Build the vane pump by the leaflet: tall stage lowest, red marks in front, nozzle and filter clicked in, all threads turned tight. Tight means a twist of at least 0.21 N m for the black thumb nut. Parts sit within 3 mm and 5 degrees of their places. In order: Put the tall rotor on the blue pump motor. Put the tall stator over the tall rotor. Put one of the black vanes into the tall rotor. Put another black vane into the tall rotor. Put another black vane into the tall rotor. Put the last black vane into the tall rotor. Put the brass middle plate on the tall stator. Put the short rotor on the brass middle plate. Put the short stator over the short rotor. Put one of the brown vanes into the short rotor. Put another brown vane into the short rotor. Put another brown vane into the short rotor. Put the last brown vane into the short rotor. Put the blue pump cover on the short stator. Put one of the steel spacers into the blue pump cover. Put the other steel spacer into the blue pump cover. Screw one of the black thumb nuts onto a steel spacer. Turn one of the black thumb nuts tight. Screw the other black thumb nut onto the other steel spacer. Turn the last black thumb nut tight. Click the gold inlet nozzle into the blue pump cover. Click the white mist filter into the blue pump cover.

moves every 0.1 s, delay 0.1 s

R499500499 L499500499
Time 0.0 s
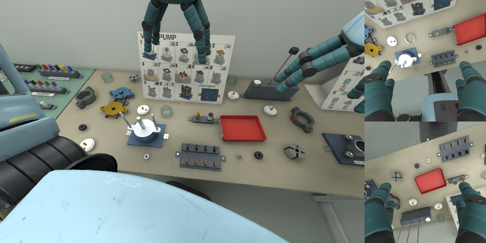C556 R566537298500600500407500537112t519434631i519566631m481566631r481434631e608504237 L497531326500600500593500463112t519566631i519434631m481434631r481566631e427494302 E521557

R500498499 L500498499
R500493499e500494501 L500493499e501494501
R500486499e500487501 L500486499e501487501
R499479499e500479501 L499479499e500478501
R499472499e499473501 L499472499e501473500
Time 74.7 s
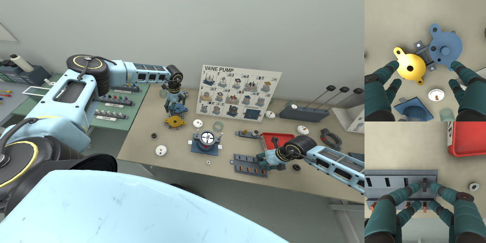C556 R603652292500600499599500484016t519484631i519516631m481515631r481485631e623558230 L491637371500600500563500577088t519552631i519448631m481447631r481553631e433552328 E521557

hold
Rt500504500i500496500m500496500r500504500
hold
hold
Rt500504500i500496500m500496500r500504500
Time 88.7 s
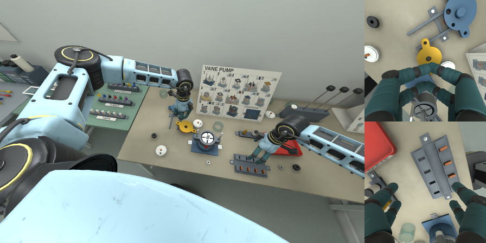C556 R590637303500600500444500417092t519446631i519554631m481553631r481446631e621556238 L503625347500600500564500577000t518511627i519502621m481495624r481506625e432545328 E521557

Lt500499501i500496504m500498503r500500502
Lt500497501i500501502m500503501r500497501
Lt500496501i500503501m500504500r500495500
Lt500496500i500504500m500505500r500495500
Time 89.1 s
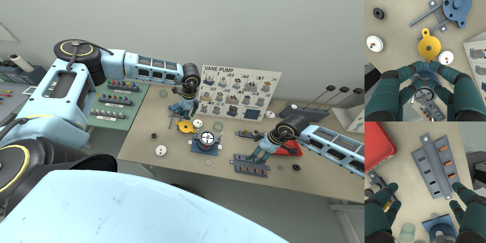C556 R590637303500600500444500417092t519446631i519554631m481553631r481446631e621556238 L507618343500600500564500577008t518514631i519491631m481489631r481511631e434543329 E521557

Lt500495500i500505500m500505500r500495500
L499500499t500507500i500489500m500490500r500511500
L499503500500499500500t500520500i500475500m500477500r500524500
L499506500500498500500t500532500i500464500m500465500r500535500
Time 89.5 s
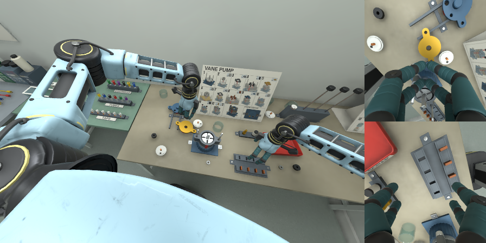C556 R590637303500600500444500417092t519446631i519554631m481553631r481446631e621556238 L507618343500600500564500577002t518511631i519493631m481492631r481508631e434543329 E521557

L499509501500497501500t500535500i500462500m500463500r500537500
L499512501501496501500
L499515502501495501500i500484499
L499517502501494501500
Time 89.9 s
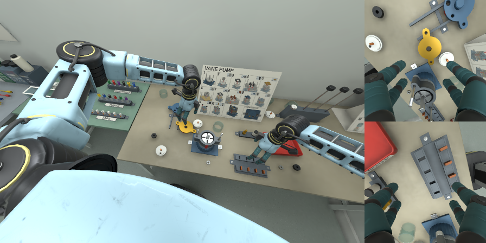C556 R590637303500600500444500417092t519446631i519554631m481553631r481446631e621556238 L507620344499600500562501578077t518548632i519455632m481455632r481545632e435544329 E521557

L499518502501493502500
L499518503501492502500
L499519503501491502500
L499519503501491502500
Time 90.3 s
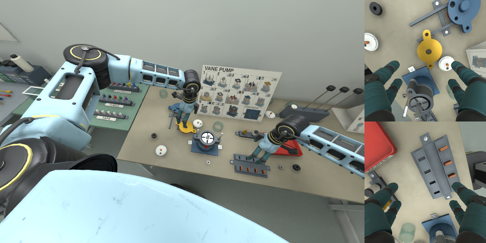C556 R590637303500600500444500417092t519446631i519554631m481553631r481446631e621556238 L507626345497600500557501582088t518552631i519448631m481448631r481552632e437546329 E521557

L499519502501491502500
L499518502501491502500
L498518502501491502500
L499517502501491502500
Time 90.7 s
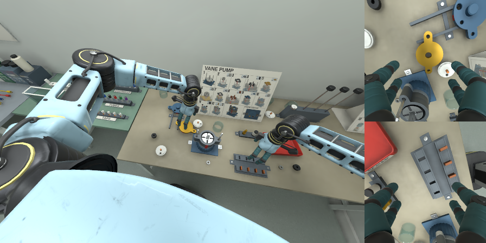C556 R590637303500600500444500417092t519446631i519554631m481553631r481446631e621556238 L507632346495600501549502587088t518552631i519448631m481448631r481552632e440549329 E521557

L499518502502491502500
L499518503502491502500
L499518503502491502500
L499519502501491502500
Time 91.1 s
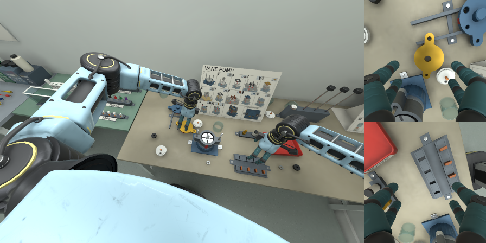C556 R590637303500600500444500417092t519446631i519554631m481553631r481446631e621556238 L507637347493600501540502592088t518552631i519448631m481448631r481552632e442552329 E521557

L499519502501491502500
L499519503502491502500
L499519503502492501500
L499518503502493501500
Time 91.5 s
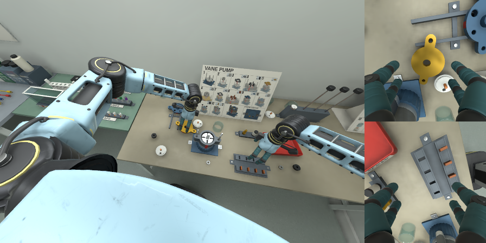C556 R590637303500600500444500417092t519446631i519554631m481553631r481446631e621556238 L506643348490600501531502595088t518552631i519448631m481448631r481552632e445555329 E521557

L498516502501494501500
L499515501501495501500
L499512501501496501500
L499510501501497500500
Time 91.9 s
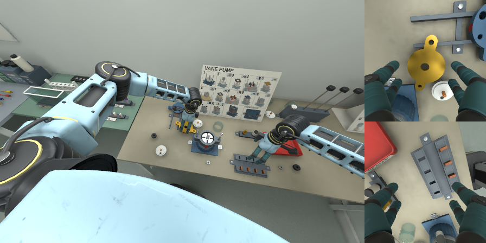C556 R590637303500600500444500417092t519446631i519554631m481553631r481446631e621556238 L506648349489599502524501597088t518552631i519448631m481448631r481552632e447558329 E521557

L499506500501498500500
hold
hold
hold
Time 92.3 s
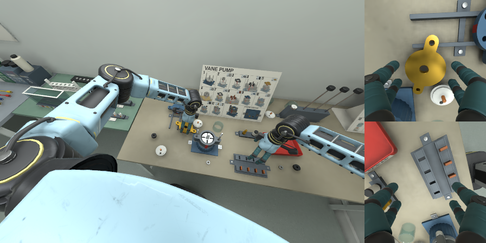C556 R590637303500600500444500417092t519446631i519554631m481553631r481446631e621556238 L506651349488599503522500598088t518552631i519448631m481448631r481552632e448559328 E521557

hold
hold
L499499500
hold
L498500500
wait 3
L500505499
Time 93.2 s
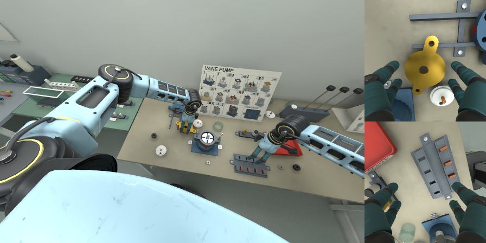C556 R590637303500600500444500417092t519446631i519554631m481553631r481446631e621556238 L506651349488599503522500598088t518552631i519448631m481448631r481552632e448559328 E521557

L500512499
L500517499
L500518499
L499514499
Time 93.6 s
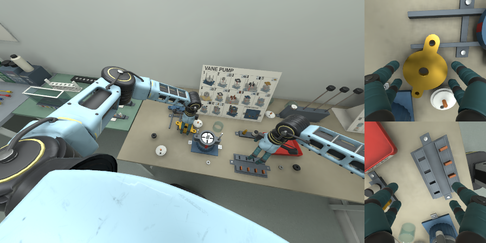C556 R590637303500600500444500417092t519446631i519554631m481553631r481446631e621556238 L506655349488599503522500598088t518552631i519448631m481448631r481552632e449561328 E521557

hold
hold
hold
hold
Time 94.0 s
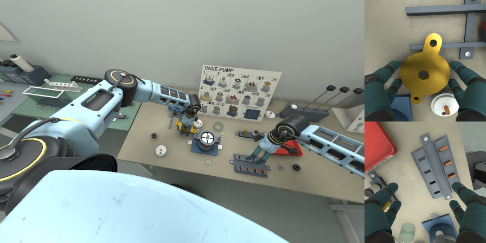C556 R590637303500600500444500417092t519446631i519554631m481553631r481446631e621556238 L506658349488599503522500598088t518552631i519448631m481448631r481552632e450563328 E521557

Lt500496500i500505500m500504500r500496500
hold
Li500505500
Lt500496500i500505500m500504500r500496500
Lt500496500i500505500m500504500r500496500
Lt500496500i500505500m500504500
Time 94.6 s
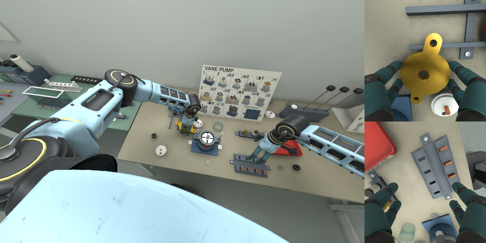C556 R590637303500600500444500417092t519446631i519554631m481553631r481446631e621556238 L506658349488599503522500598078t518547631i519453631m481453631r481547631e450563328 E521557

Lt500501500i500501500m500504500r500496500
Lt500494500i500510500m500509500r500491500
Lt500478498i500534495m500532495r500468495
Lt500463492i500553483m500552484r500448484
L500497500t500460490i500558477m500557478r500442478
L500490499i500558477r500443479
L500479499m500557478r500444479
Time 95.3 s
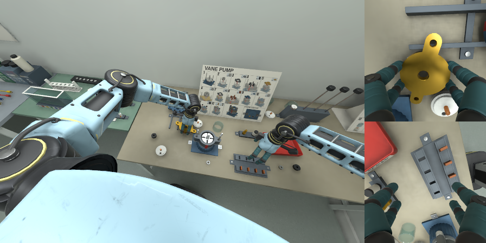C556 R590637303500600500444500417092t519446631i519554631m481553631r481446631e621556238 L506658349488599503522500598071t519543631i519456631m481456631r481543631e450563327 E521557

L501465497500498499500e493479505
L503453495500497499500
L506439492500495498500
L510431489500493498500
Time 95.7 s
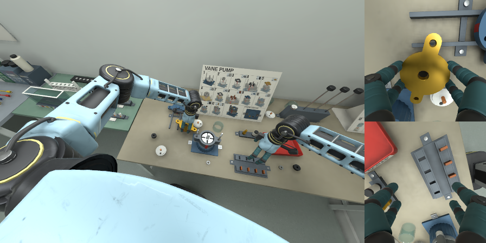C556 R590637303500600500444500417092t519446631i519554631m481553631r481446631e621556238 L507650349489599503520500598071t519543631i519456631m481456631r481543631e448558328 E521557

L512426486500491497500
L514425483499490496500
L517426480499489496500
L522431475499489496500
